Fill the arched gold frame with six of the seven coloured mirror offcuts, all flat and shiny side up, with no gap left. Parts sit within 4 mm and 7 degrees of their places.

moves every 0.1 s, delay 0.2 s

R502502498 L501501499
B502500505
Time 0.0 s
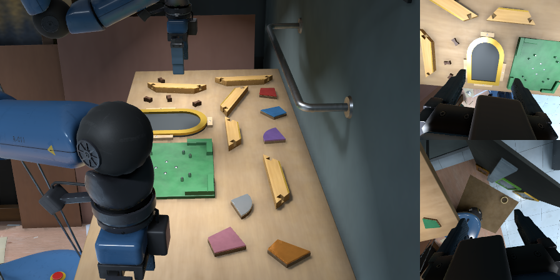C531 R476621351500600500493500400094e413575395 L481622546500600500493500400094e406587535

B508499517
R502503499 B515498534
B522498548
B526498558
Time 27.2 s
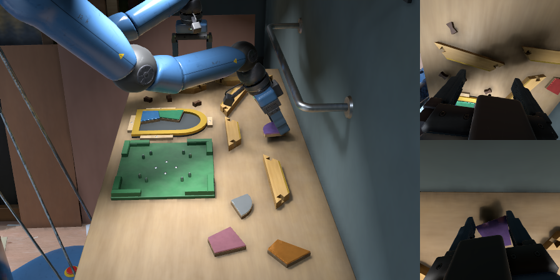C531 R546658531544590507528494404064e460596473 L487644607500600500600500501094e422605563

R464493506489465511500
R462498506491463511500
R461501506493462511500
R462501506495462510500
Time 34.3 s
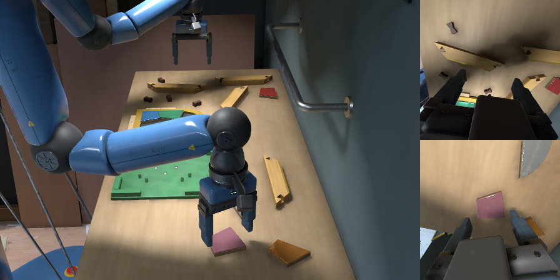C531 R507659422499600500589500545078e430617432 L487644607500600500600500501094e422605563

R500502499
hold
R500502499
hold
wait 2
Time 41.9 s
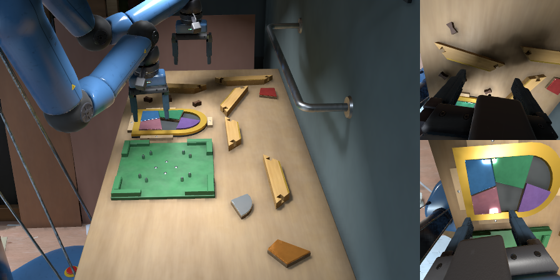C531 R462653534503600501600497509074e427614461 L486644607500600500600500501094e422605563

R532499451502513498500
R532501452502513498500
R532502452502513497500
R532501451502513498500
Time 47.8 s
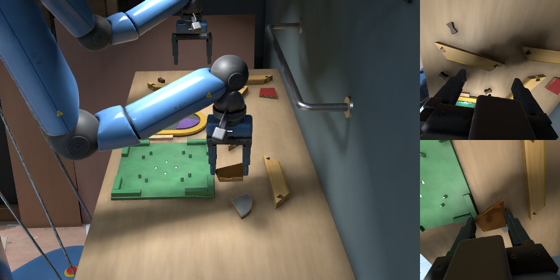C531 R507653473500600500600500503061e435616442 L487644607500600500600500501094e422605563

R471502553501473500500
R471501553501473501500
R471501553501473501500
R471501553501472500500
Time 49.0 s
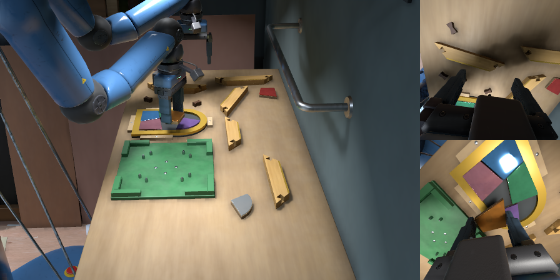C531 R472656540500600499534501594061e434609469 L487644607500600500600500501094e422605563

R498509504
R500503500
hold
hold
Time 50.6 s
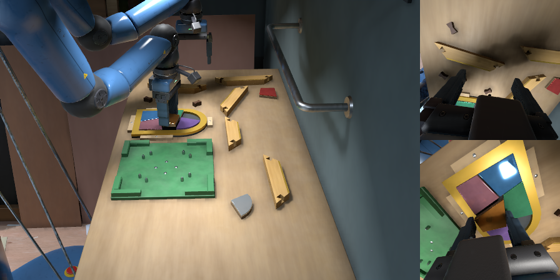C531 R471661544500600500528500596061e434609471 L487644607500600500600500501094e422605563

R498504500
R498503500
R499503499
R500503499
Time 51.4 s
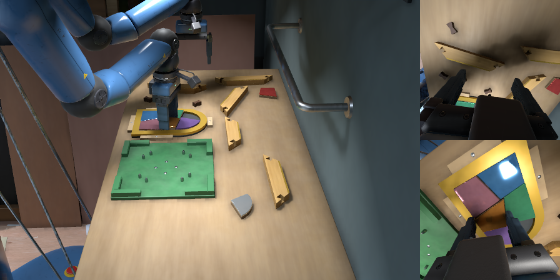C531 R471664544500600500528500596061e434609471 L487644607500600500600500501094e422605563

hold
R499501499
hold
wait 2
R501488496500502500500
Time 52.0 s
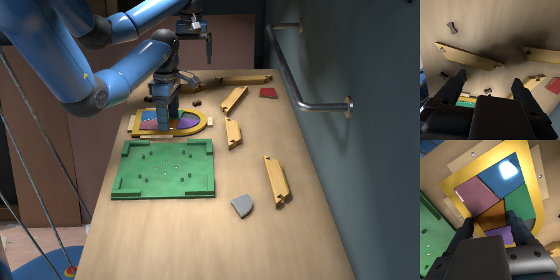C531 R471664544500600500528500596071e434609471 L487644607500600500600500501094e422605563

R503477492500503500487
R511478479500507500500
R518484464500511500500
R523492454500513500500
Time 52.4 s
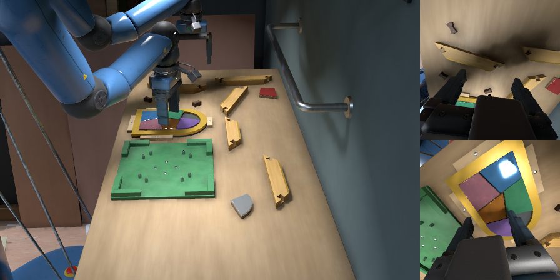C531 R473656539500600500534500594066e434610468 L486644607500600500600500501094e422605563

R527498450500514500500
R528501448500515500500
R528501448500515500500
R528501449499515500500
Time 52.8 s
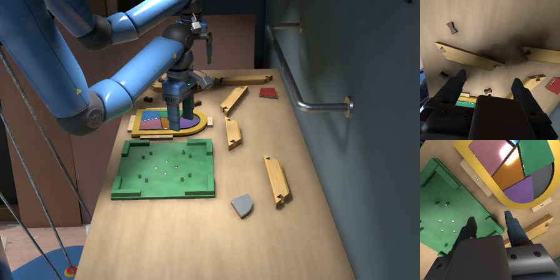C531 R484654518499600501553500585058e434614456 L487644607500600500600500501094e422605563

R527501449499515500500
R528501448499515500500
R528501448499515499500
R528502448499515499500
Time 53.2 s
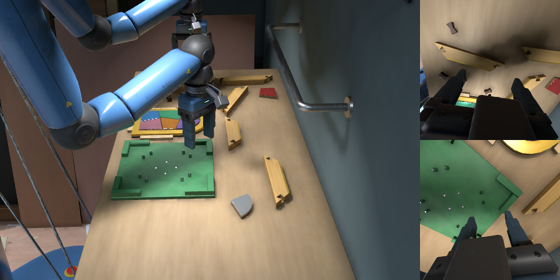C531 R496653496499600501571500570058e434615448 L487644607500600500600500501094e422605563

R528501449500515500500
R528501449500515500500
R528503450499515499500
R524506456499513499500
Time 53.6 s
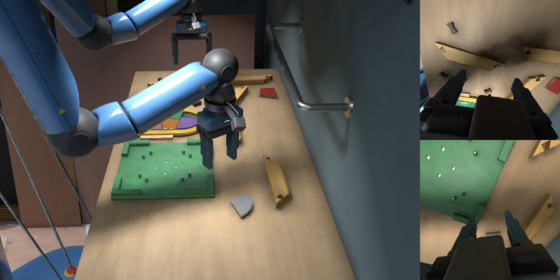C531 R508654473499600501586500552058e436615442 L487644607500600500600500501094e421605563

R519508465499510500500
R513511477500507500500
R508512486500504499500
R503508493
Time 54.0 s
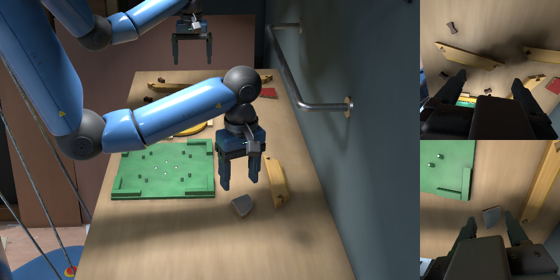C531 R516657457499600501593501537058e440615439 L487644607500600500600500501094e422605563

hold
R500501499
hold
hold
hold
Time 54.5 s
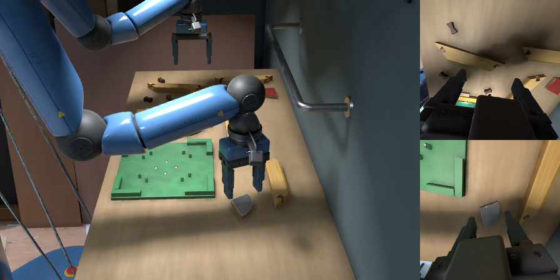C531 R517659456500600500593500536058e440615439 L487644607500600500600500501094e422605563

R500507500
R500513500
R499515500
R499514500
R500511499500500500500
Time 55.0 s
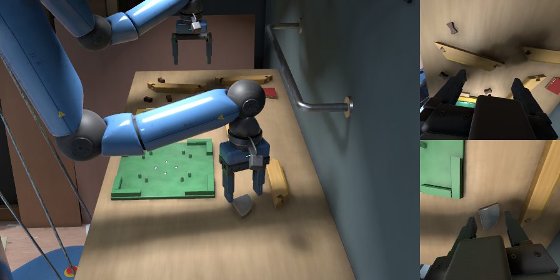C531 R517663456500600500593500536058e439615439 L487644607500600500600500501094e422605563

R500507499
R500503499
hold
R499501499500500500481
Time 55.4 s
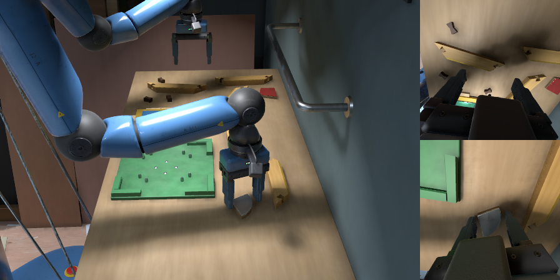C531 R517666456500600500593500536058e439615439 L487644607500600500600500501094e422605563

hold
R500501499
hold
hold
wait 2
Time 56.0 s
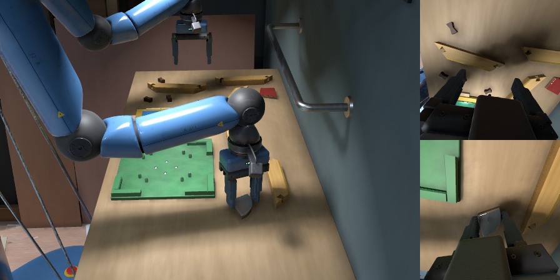C531 R517666456500600500593500536045e439615439 L487644607500600500600500501094e422605563

hold
R499489499500499500492
R498477503500497500500
R494472515500494500500
R490474529500491500500
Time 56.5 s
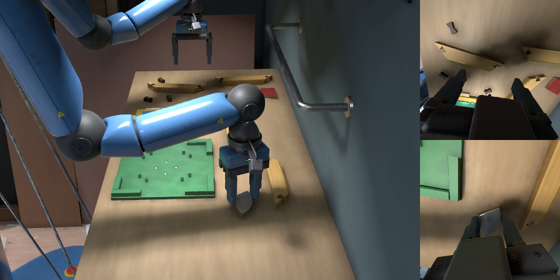C531 R517661457500600500593500538045e439615439 L487644607500600500600500501094e422605563

R486484541500489500500
R483494549501488501500
R481499552501488501500
R481501553500488500500
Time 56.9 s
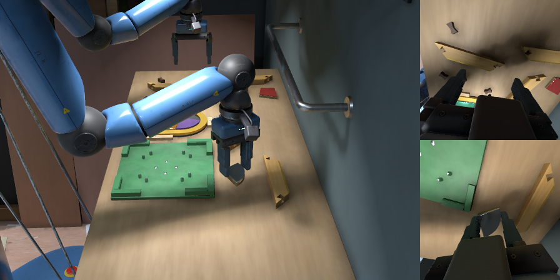C531 R512653474500600500585500552045e439614444 L487644607500600500600500501094e422605563

R481501553501488500500
R481501553501488500500
R482501552501488500500
R482501552501488500500
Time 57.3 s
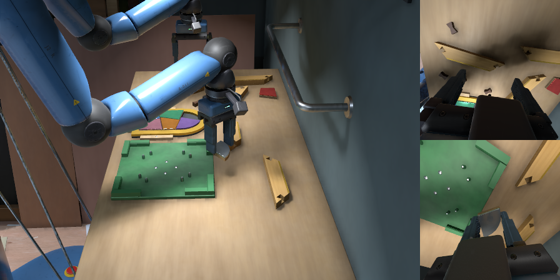C531 R504653499500600499574501567045e440613452 L487644607500600500600500501094e422605563

R481501553501488500500
R481500553501488500500
R481500552500488500500
R482500552500488500500
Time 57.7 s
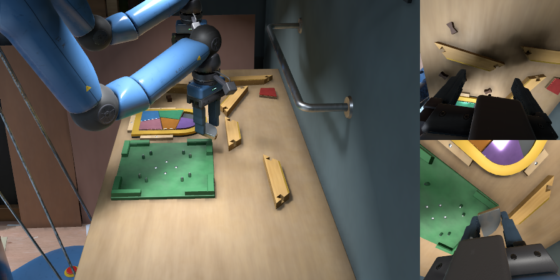C531 R496653523500600499560500580045e442609463 L487644607500600500600500501094e422605563

R482501553501488500500
R482503551501489500500
R484508543501490500500
R488512532501492500500
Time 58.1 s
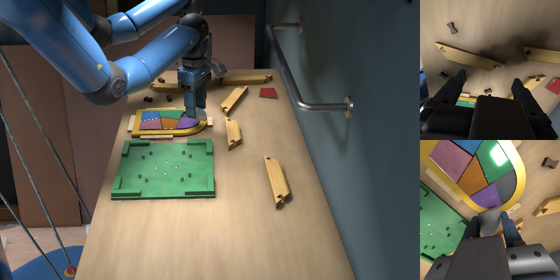C531 R488654547500600499545501589045e444601478 L487644607500600500600500501094e422605563

R493514519501495500500
R497514509501497500500
R498509502
hold
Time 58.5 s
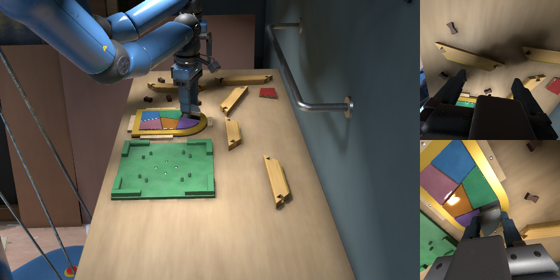C531 R485660557500600499537501593045e445596486 L487644607500600500600500501094e422605563

R500500498
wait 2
R499501499
R499502500
R499503500
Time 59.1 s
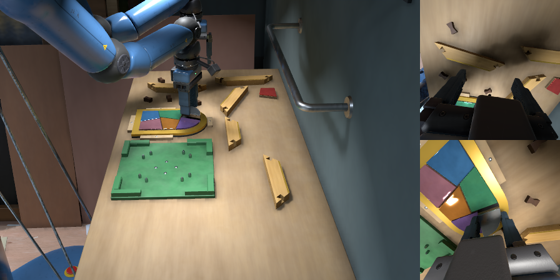C531 R485660557500600500536500593045e445596486 L487644607500600500600500501094e422605563

R499504499
R499504497500499500500
R498504496
R498504497
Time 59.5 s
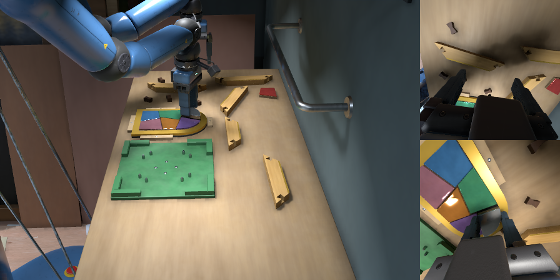C531 R485662558500600500536500593045e445595487 L487644607500600500600500501094e422605563

R499503499
R500503499
R501503499500501500510
hold
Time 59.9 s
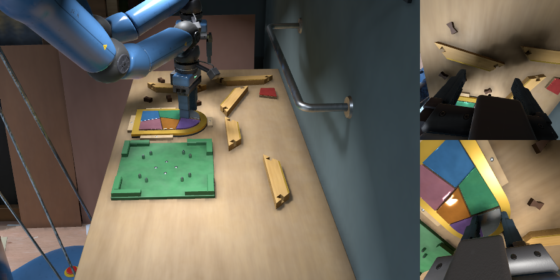C531 R484663557500600499536501593045e445596487 L487644607500600500600500501094e422605563

hold
hold
hold
hold
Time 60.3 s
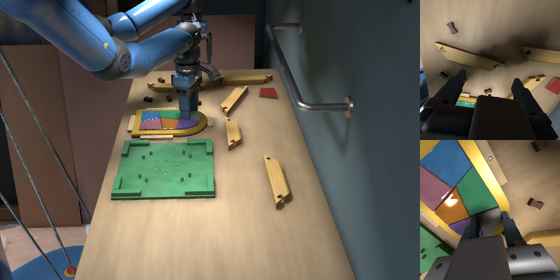C531 R485664557500600499537501593055e445595487 L487644607500600500600500501094e422605563

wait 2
R499487498500501500500
R499474495500505500539
R501467484501515500500
R503468470500524500500
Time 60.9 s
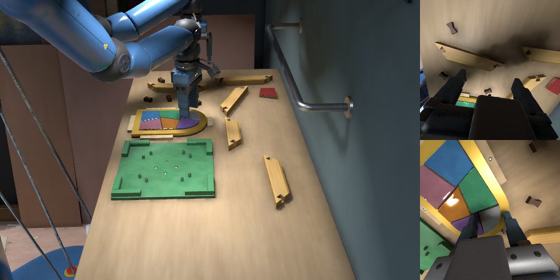C531 R485658557500600499540501592055e445596486 L487644607500600500600500501094e422605563

R504477455500529500500
R506488446500531500500
R505495448500528500500
R504497457500523500500
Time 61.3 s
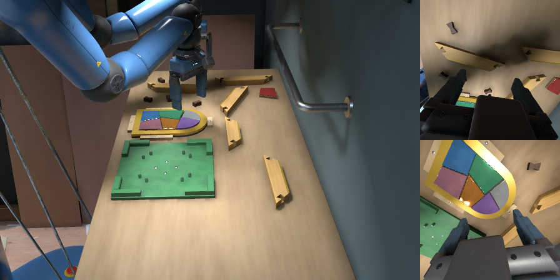C531 R486647539500600500573500568094e442606472 L487644607500600500600500501094e422605563

R503499468499517501500
R502500478499511501500
R501501489499505500500
R500501496
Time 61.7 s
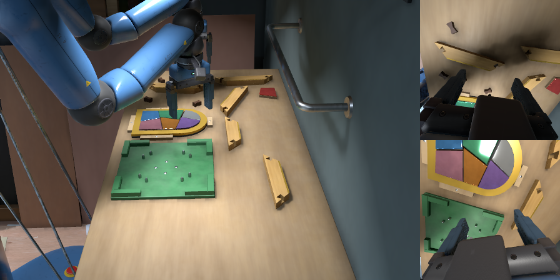C531 R488646525499600500589500546094e439610463 L487644607500600500600500501094e422605563

R499501498500500500500
hold
hold
hold
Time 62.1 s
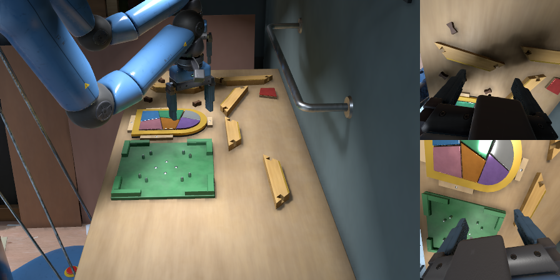C531 R488646524500600500589500545094e439610463 L487644607500600500600500501094e422605563

hold
hold
hold
hold
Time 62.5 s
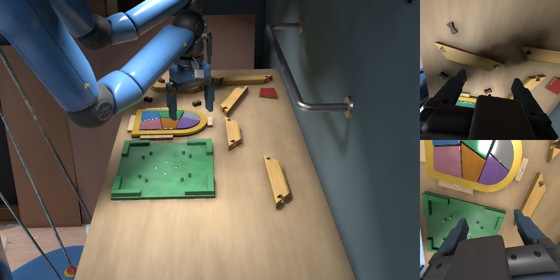C531 R488646524500600500589500545094e439610463 L487644607500600500600500501094e422605563

hold
hold
hold
hold
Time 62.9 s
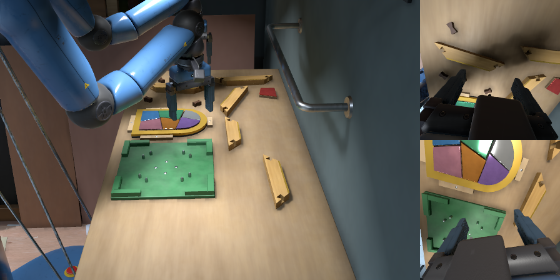C531 R488646524500600500589500545094e439610463 L487644607500600500600500501094e422605563

done
